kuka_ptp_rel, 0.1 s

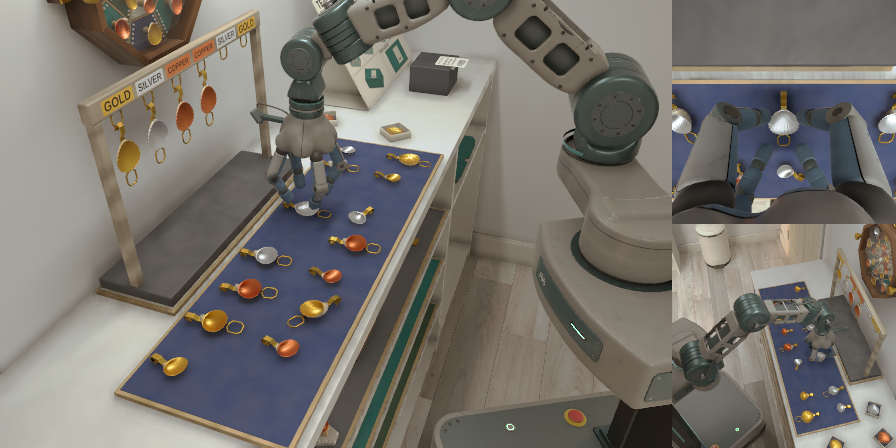R joints 98 -76 44 78 1 55 143, 485 -346 56, 4 -3 -100, -97 -26 -3, 53, tips 0 -36 158, 36 0 157, 0 36 157, -36 0 157. Torso joints 513. Base. Camera 557 597 631, -11 -82 -57, -99 15 -2

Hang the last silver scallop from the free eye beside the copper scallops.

PTP_REL {A1 -0.06, A2 0.09, A3 0.07, A4 -0.09, A5 -0.01, A6 0.02, A7 -0.02}
